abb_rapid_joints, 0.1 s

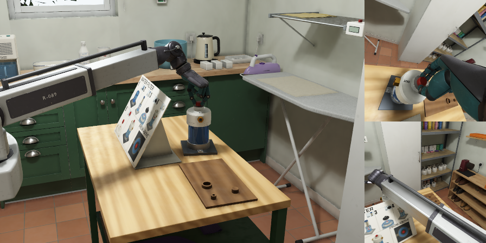R joints -17 97 263 -30 -77 60, 849 155 213, 0 2 -100, 75 -66 -1, 19, tips 15 30 122, 23 64 123, 7 63 122, -8 29 66, -17 31 57. Torso joints 677. Base. Camera 113 -1201 690, 41 84 -34, 90 -44 0
MoveAbsJ [-16.7,96.8,262.8,-30.4,-77.0,59.6], vmax, fine, tool0;
g_MoveTo 19.1;
Set_thumb [14.7,29.8,121.8];
Set_index [23.5,64.5,122.8];
Set_middle [6.6,63.3,122.4];
Set_ring [-8.2,28.6,65.9];
Set_little [-17.0,30.7,57.1];
Set_torso [677.1];
Set_base [0.0,0.0,0.0];

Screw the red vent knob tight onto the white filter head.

MoveAbsJ [-18.7,96.3,316.0,-36.9,-94.4,85.0], vmax, fine, tool0;
g_MoveTo 4.4;
Set_thumb [16.7,39.8,118.8];
Set_index [22.5,58.5,121.8];
Set_middle [6.0,58.0,120.7];
Set_ring [-8.3,28.6,64.3];
Set_little [-16.7,31.0,57.7];
Set_base [-0.1,0.0,0.0];
